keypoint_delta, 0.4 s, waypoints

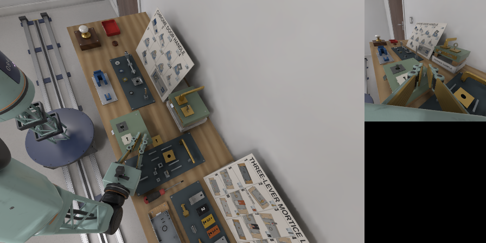R -82 790 248, 23 31 92, 97 5 -26, 16. Base. Camera 891, 13 91 40, 99 -14 0

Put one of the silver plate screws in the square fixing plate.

R538438536439586447438598454 B500499500
